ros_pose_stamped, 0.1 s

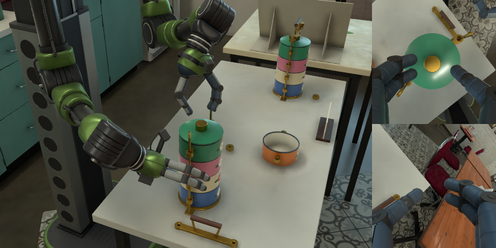R 566 -331 223, 88 30 -36, 47 -54 70, 29, tips 0 -24 145, 12 23 146, -12 22 146. L 486 -150 306, 24 -21 -95, -67 -74 -1, 46, tips 0 32 145, 12 -31 146, -12 -31 146. Base. Camera 845 -969 842, -37 75 -55, 90 44 0
right_pose: {position: {x: 0.5658, y: -0.3309, z: 0.2230}, orientation: {x: 0.688, y: 0.455, z: 0.546, w: 0.147}}
right_gripper: {position: 0.0292}
right_thumb: {thumb_x: 0.0000, thumb_y: -0.0238, thumb_z: 0.1452}
right_index: {index_x: 0.0115, index_y: 0.0226, index_z: 0.1465}
right_middle: {middle_x: -0.0115, middle_y: 0.0223, middle_z: 0.1462}
left_pose: {position: {x: 0.4864, y: -0.1505, z: 0.3057}, orientation: {x: 0.920, y: -0.357, z: 0.154, w: 0.054}}
left_gripper: {position: 0.0457}
left_thumb: {thumb_x: 0.0000, thumb_y: 0.0318, thumb_z: 0.1448}
left_index: {index_x: 0.0115, index_y: -0.0311, index_z: 0.1463}
left_middle: {middle_x: -0.0115, middle_y: -0.0309, middle_z: 0.1464}
base: {forward: 0.0000, left: 0.0000, turn_left: 0.000}

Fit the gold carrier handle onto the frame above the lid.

right_pose: {position: {x: 0.5617, y: -0.3265, z: 0.1931}, orientation: {x: 0.549, y: 0.610, z: 0.551, w: 0.150}}
right_thumb: {thumb_x: 0.0000, thumb_y: -0.0239, thumb_z: 0.1451}
right_index: {index_x: 0.0115, index_y: 0.0227, index_z: 0.1464}
right_middle: {middle_x: -0.0115, middle_y: 0.0225, middle_z: 0.1461}
left_pose: {position: {x: 0.4863, y: -0.1504, z: 0.3056}, orientation: {x: 0.920, y: -0.357, z: 0.154, w: 0.054}}
left_gripper: {position: 0.0458}
left_index: {index_x: 0.0115, index_y: -0.0312, index_z: 0.1463}
left_middle: {middle_x: -0.0115, middle_y: -0.0310, middle_z: 0.1463}
